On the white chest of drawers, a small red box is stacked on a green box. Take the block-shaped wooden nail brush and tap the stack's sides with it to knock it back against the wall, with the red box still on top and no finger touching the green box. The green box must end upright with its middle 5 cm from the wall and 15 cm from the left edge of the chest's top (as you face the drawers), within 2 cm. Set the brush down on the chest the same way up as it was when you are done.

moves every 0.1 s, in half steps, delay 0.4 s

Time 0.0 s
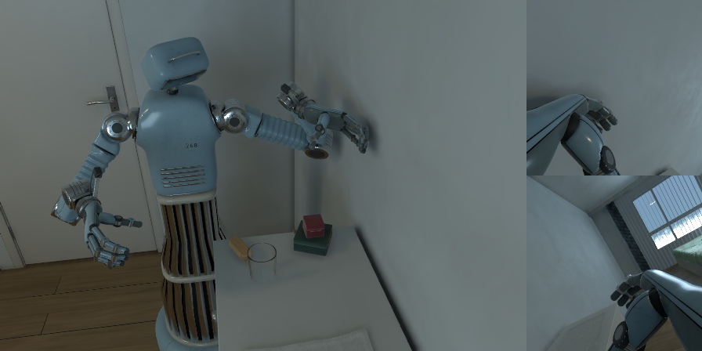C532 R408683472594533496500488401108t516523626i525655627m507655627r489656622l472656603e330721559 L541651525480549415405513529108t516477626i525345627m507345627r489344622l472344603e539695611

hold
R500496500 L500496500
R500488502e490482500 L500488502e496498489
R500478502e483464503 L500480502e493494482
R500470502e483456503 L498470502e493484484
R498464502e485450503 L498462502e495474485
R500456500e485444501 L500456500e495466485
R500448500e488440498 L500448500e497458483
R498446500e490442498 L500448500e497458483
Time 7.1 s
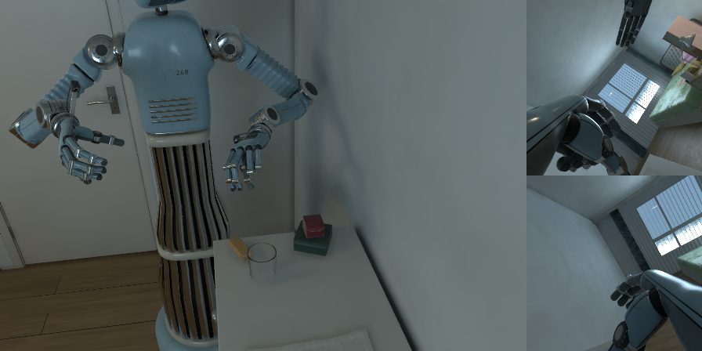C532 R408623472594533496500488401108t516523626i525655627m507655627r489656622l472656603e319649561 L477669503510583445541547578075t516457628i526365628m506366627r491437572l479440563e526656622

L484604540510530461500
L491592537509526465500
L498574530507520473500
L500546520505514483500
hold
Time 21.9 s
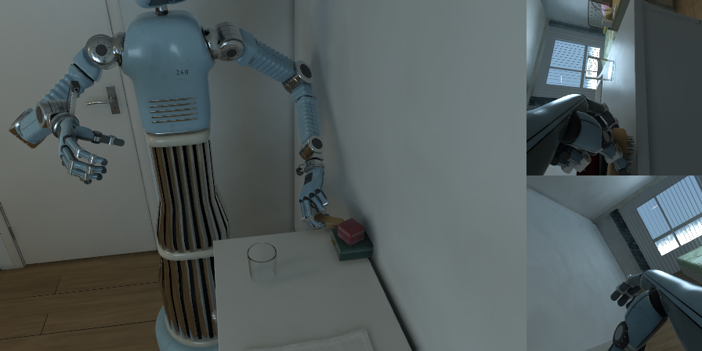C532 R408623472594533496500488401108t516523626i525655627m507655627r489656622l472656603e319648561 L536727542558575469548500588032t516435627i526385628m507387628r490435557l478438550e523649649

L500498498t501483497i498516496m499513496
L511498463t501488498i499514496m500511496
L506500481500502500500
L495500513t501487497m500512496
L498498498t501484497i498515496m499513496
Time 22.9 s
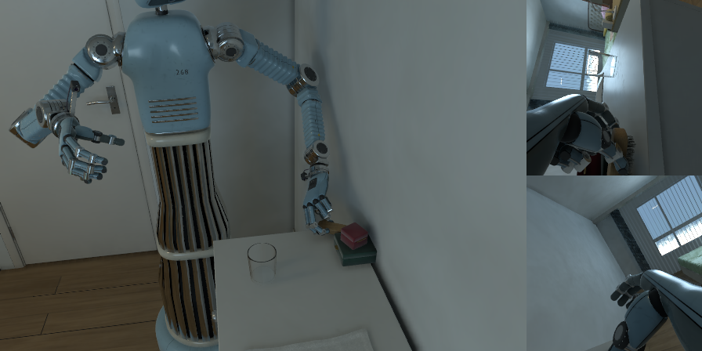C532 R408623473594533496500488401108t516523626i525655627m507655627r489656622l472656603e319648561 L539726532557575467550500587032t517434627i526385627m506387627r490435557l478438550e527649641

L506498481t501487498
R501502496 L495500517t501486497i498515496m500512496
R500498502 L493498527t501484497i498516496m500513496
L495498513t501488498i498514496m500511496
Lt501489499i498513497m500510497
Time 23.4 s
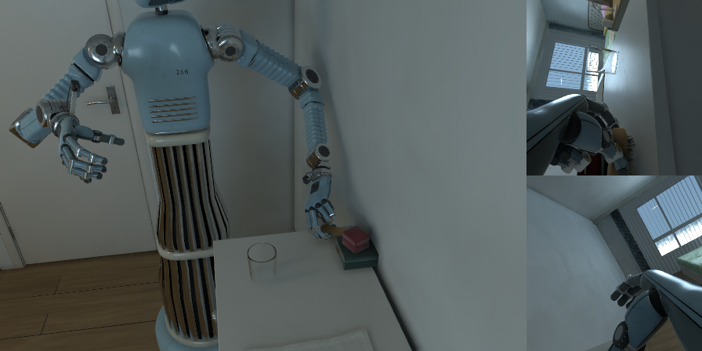C532 R408623473594533496500488401108t516523626i525655627m507655627r489656622l472656603e319648561 L540726527557575467550500587032t517434627i526385628m506387627r490435557l478438550e528649636

hold
hold
hold
L500498502
hold
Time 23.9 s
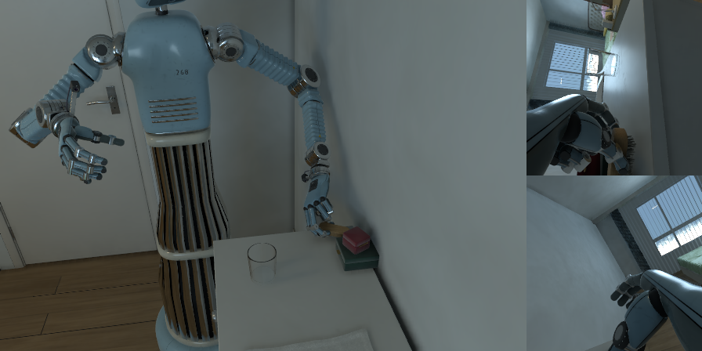C532 R408623472594533496500488401108t516523626i525655627m507655627r489656622l472656603e319648561 L539726531557575467550500587032t517434627i526385628m507387627r490435557l478438550e527649639

Lt500490498i499512497
L500500502
Lm499509497
Li499511497
L494500499500494500500t501488498i498512497m499510497
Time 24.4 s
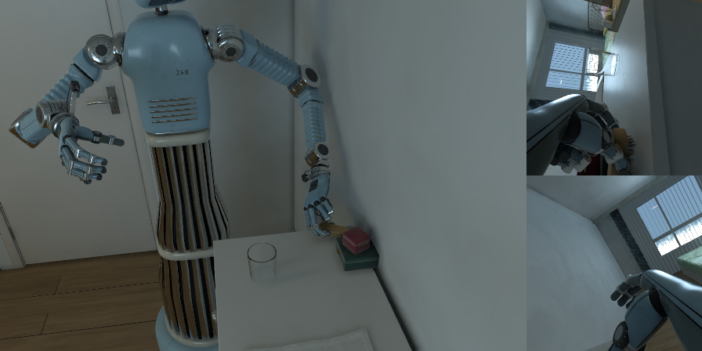C532 R408623472594533496500488401108t516523626i525655627m507655627r489656622l472656603e319648561 L539726531557575467550500587032t517434627i526386627m507387627r490435557l478438550e528649639

L484500499498486502500m500510497
L474500497492482500500
L472502499486478499500
L478502500484478499500
L484502501486484499500t500487498i499513497m500511497
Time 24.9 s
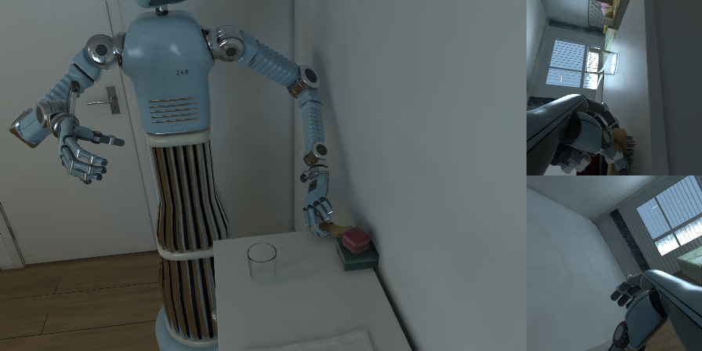C532 R408623472594533496500488401108t516523626i525655627m507655627r489656622l472656603e319648561 L538727531558575469547500588032t517435627i526386627m506387627r490435557l478438550e527649639

L491506502490492498500t500488498m500510497
L498510502
L500508500t501489498i499512497
hold
Lt501490498m500509497
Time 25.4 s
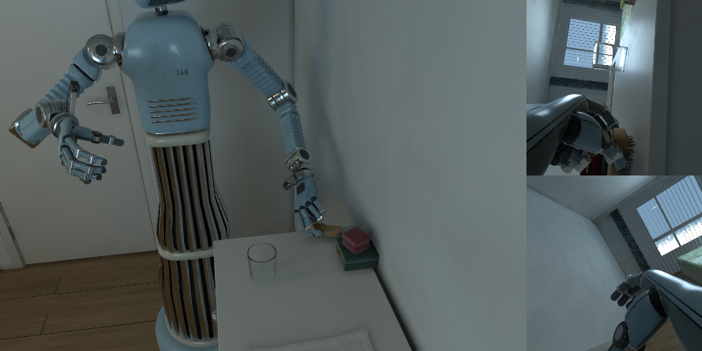C532 R408623472594533496500488401108t516523626i525655627m507655627r489656622l472656603e319648561 L532727531563572471531511594032t517434627i526386627m507387627r490435557l478438550e509665646

Lt501489498i498512497m499510497
hold
Lt500494500i499506499m500505499
Lt500500501i501500500m501500500
Lt500502500i501498500m501498500
Lt500504500i500496500m500496500
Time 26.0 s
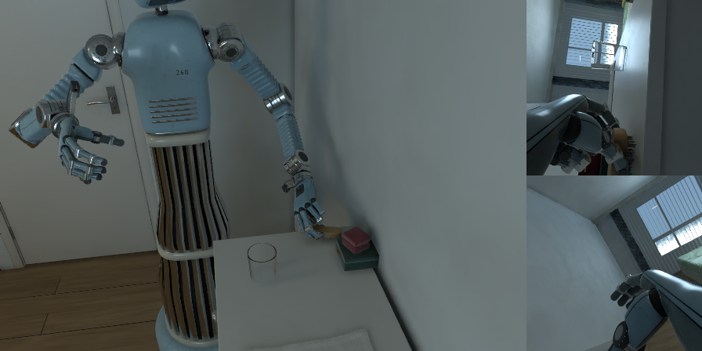C532 R408623472594533496500488401108t516523626i525655627m507655627r489656622l472656603e319648561 L532728531564571470531512594032t517435627i526386627m507387627r490435557l478438550e505667646

Lt500511500i499490499m500489499r500500502l500500502
Lt500512500i499490499m499488499r500502508l501501507
Lt500509500i499494500m500493500r500501506l501501505
Lt500502500r500501509l502501507
L498492500i500501500r500500506l502500505
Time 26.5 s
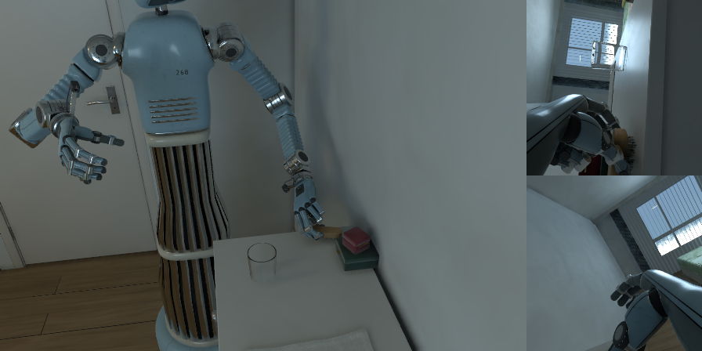C532 R408623472594533496500488401108t516523626i525655627m507655627r489656622l472656603e319648561 L532728531564571470531512594037t516437627i527383628m507384628r490435557l478438550e505667646

L500476500i500501500m500501500r500500506l502500505
L502456502l501500502
L503436507r500500502l501500502
L505428517r500500502
L509428528
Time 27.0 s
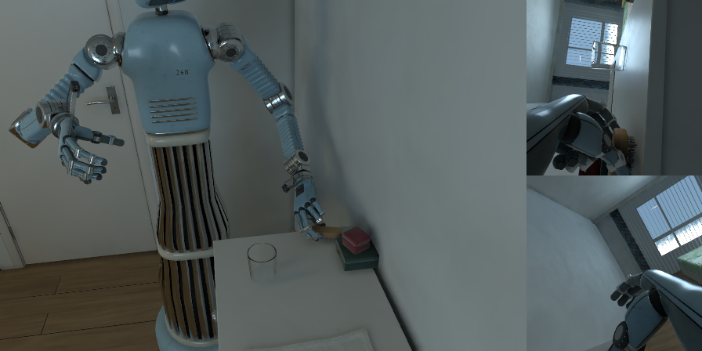C532 R408623472594533496500488401108t516523626i525655627m507655627r489656622l472656603e319648561 L532728531564571470531512594056t516447628i526374627m507375627r490437567l479439559e505667646

L511440537
L511458537
L509474526
L506490511
hold
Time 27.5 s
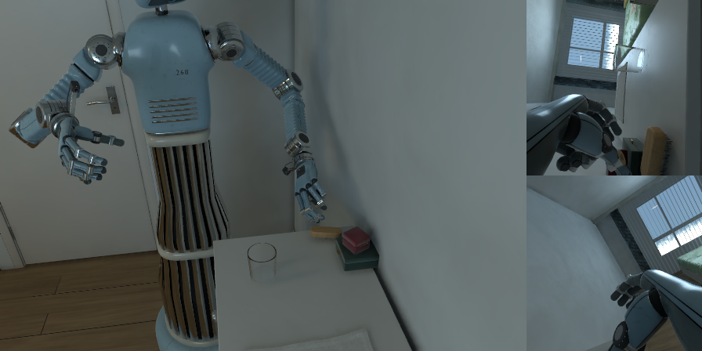C532 R408623472594533496500488401108t516523626i525655627m507655627r489656622l472656603e319648561 L534711534563571470531512594055t516447628i526375627m507375627r490436571l479440563e515655653

L500500500
hold
hold
hold
hold
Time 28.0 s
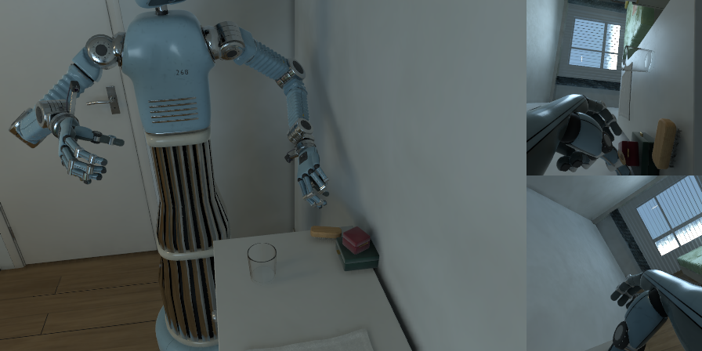C532 R408623472594533496500488401108t516523626i525655627m507655627r489656622l472656603e319648561 L535705540563571470531512594055t516447628i526375627m507375627r490436571l479440563e516649659

hold
hold
hold
hold
hold
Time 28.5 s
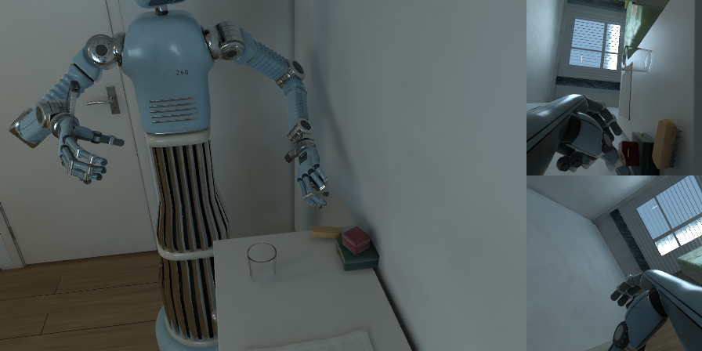C532 R408623472594533496500488401108t516523626i525655627m507655627r489656622l472656603e319648561 L535705540563571470531512594055t516447628i526375627m507375627r490436571l479440563e516649659

hold
hold
hold
hold
hold
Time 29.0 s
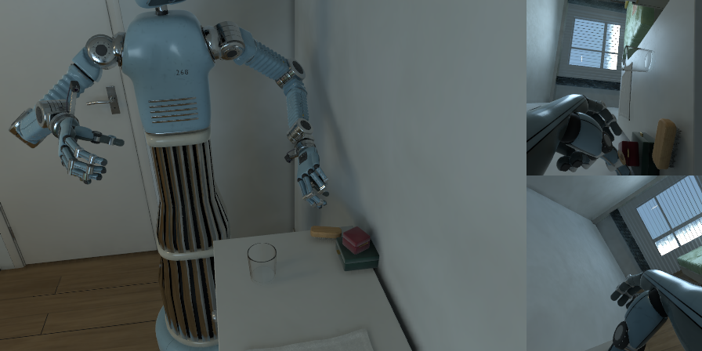C532 R408623472594533496500488401108t516523626i525655627m507655627r489656622l472656603e319648561 L535705540563571470531512594055t516447628i526375627m507375627r490436571l479440563e516649659

done
